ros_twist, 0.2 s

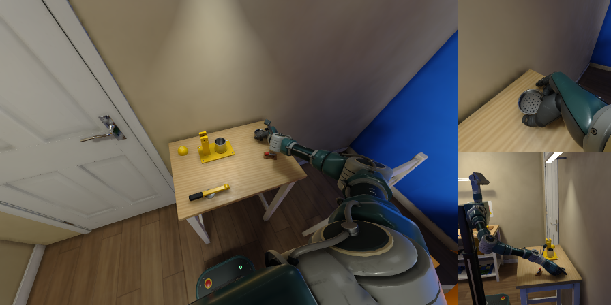R 651 -435 21, 67 30 -68, 41 -91 0, 51, tips 15 6 125, 15 101 125, 7 44 75, -10 40 66, -22 39 59. Camera 123 -33 650, 58 -22 -78, -36 -93 0

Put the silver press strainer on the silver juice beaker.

twist: {linear: {x: 0.000, y: 0.000, z: 0.000}, angular: {x: 0.00, y: 0.00, z: 0.00}}
gripper: {position: 0.035}
thumb: {thumb_x: 0.003, thumb_y: 0.058, thumb_z: -0.003}
index: {index_x: 0.002, index_y: -0.070, index_z: 0.010}
middle: {middle_x: 0.000, middle_y: 0.000, middle_z: -0.015}
ring: {ring_x: 0.000, ring_y: 0.000, ring_z: -0.013}
little: {little_x: 0.004, little_y: 0.005, little_z: -0.010}
